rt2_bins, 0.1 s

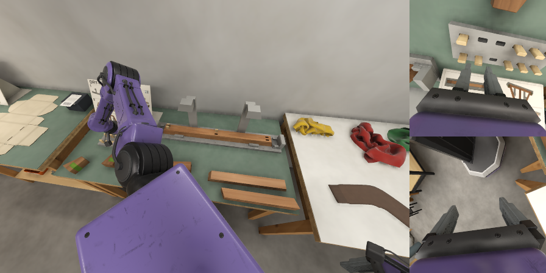R 323 -264 244, -38 4 -93, 88 34 -34, 94. L 23 754 76, 25 24 -94, -69 73 1, 32. Base. Head 52 54. Camera 95 58 750, 36 46 -81, 79 -62 0

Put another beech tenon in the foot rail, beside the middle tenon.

0 128 128 128 128 128 128 0 128 128 121 128 128 128 169 128 128 128 128 128
